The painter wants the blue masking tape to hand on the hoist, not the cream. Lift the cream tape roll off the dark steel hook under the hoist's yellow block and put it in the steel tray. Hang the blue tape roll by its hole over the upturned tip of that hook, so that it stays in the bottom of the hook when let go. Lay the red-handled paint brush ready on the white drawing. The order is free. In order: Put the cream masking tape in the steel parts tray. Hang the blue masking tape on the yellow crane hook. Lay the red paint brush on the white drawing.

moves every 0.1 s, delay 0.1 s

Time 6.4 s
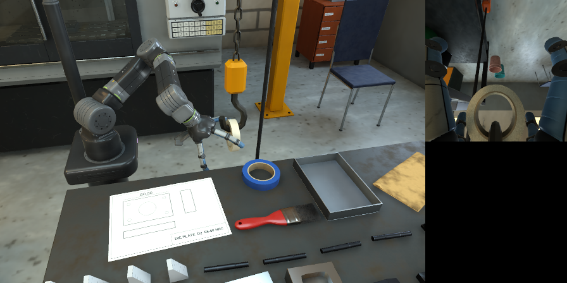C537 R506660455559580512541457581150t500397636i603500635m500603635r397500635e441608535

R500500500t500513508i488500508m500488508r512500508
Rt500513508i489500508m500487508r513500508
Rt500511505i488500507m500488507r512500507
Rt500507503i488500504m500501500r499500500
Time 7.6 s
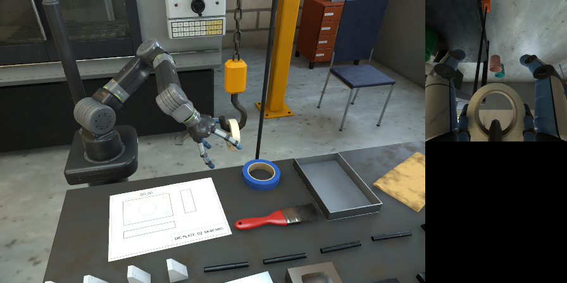C537 R506660455560579512541457581145t500423649i562500651m504584646r415496646e441607534

Ri493500501m496477506
Rt500501501i499500501m495479506r521505506
Rt500492497i527500495m496497500r504504501
Ri527500495
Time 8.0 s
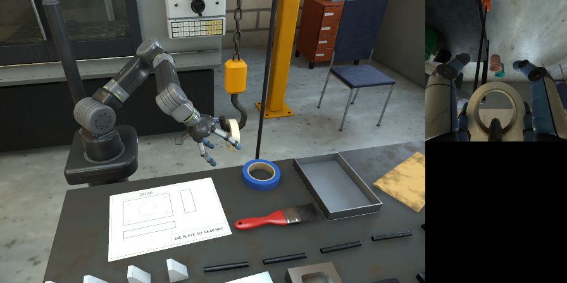C537 R506659455560579512541457581137t500428650i553500652m505582647r417495646e440607534

Rm495495500r506505501
Rm494493502r509506502
Rm494491502r510506502
Rm493490503r511507503
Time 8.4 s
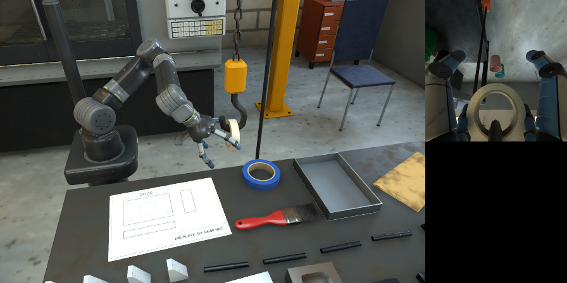C537 R506660455560579512541457581148t500421647i578500647m503585644r415497644e441607534

R500501500m493489503r512507503
R500497500m493488504r513508504
R500492501m492487504r514508504
R498485500500500503500m492486504r515509504
R496481500499500507500m491485504r515510504
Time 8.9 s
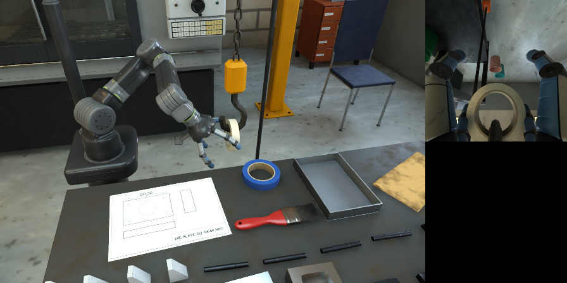C537 R506659455559580512541457581147t500421647i579500647m503584644r416497644e440607535

R493478498498500512500m490484505r516510505
R490477498496500516500m489483505r517511505e506503496
R487475497496500519500m489483505r518512505
R485474497496500520500m488482505
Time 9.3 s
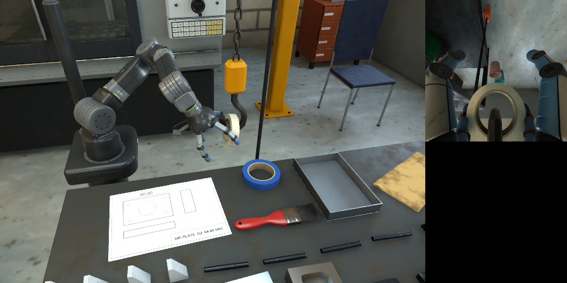C537 R503652454549587510546464581147t500421647i579500647m503584645r416497645e441607534

R483473496496500519500m488481505r519513505
R481473496496500517500m487480505r520514505
R475469494497500511500m486479504r521514504e495485491
R470466493499500506500m485478504r522515504e485476493
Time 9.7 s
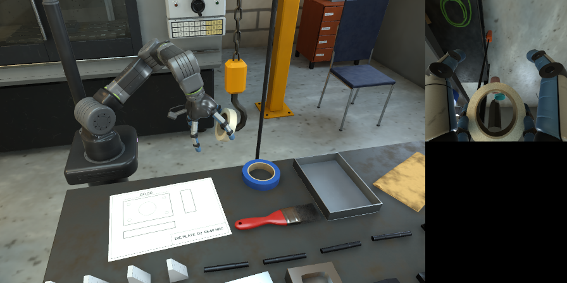C537 R497643453528596506553480583147t500421647i579500647m503584645r416497646e443607530

R468466493m485477504e478471493
R471470494500500502500m484477504r523516504e475470494
R478477495m484476504r524517504e480478495
R485485497m483475504r524518504
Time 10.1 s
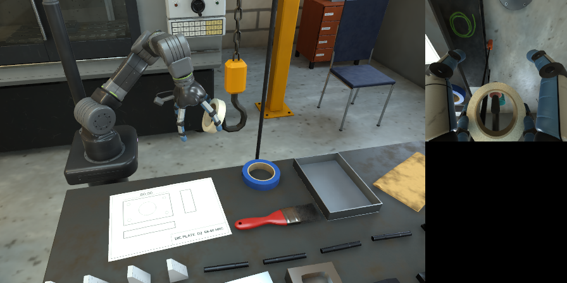C537 R486632451522597505554484583146t500421647i579500647m503583645r417497646e437598528

R492492498m482475504r525518503
Rm482474504r526519503
Rm481473504r526520503
Rr527520503
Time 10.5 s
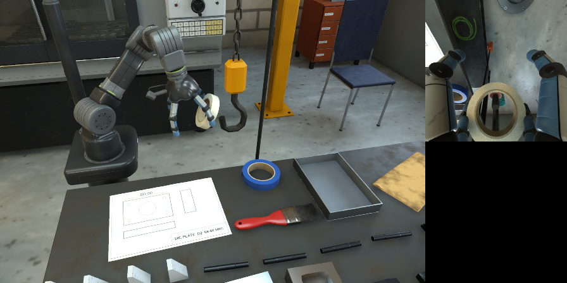C537 R482628450521598504554485583146t500421647i579500647m503583645r417497645e434594527

Rm480472504r528521503
Rm479471504
R502499496500498499500m479470503r529522503
R503498490499496498500m478470503r530523503
R506496479498491496500m478469503
R509494470496487494500m477469503r531524503
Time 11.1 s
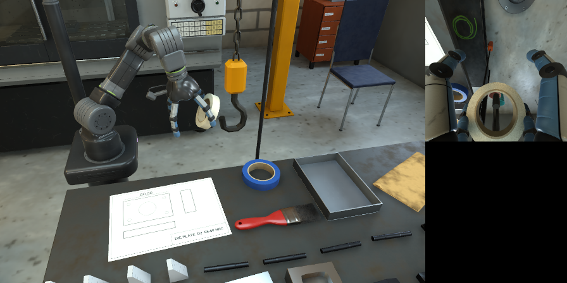C537 R483628449522597504552484584146t500421647i579500647m503583645r417497645e434594526

R513491457495481491500m476468503
R517490449493477490500r532525502
R519489442492474488500m475467503r533526502
R522489441490473487500m475466502r534526502
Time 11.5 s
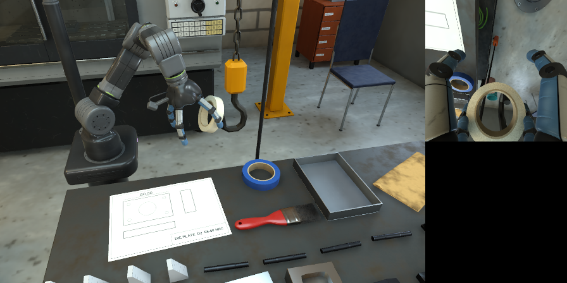C537 R487625435529595505532486594145t500421647i579500647m503583645r417497645e434588515

R523488441489472486500m474466502r534527502
R526489443488472486500m474465502r535528502
R528490446486472486500m473465502r536528502
R531491450485472485500m472464502r536529501
